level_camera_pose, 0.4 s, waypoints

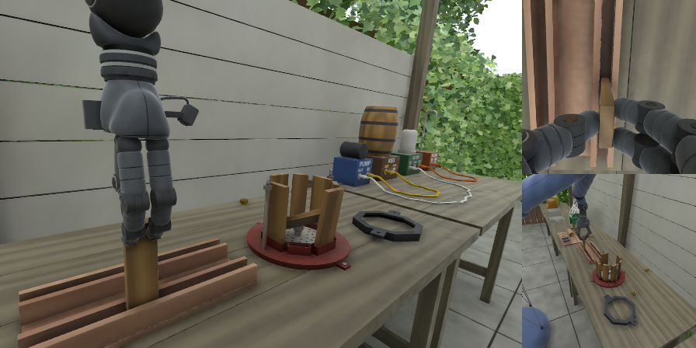R -149 145 334, 3 100 -2, 63 -4 -78, 7, tips 0 -18 175, 15 11 178, -15 12 178. Base. Camera 297, 1 20 98, 100 -6 0
R463536334503600498563496422007t500500500i500500500m500500500 B500500500

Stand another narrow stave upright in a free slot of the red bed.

R463536334503600498563496422013t500496500i500503500m500503500
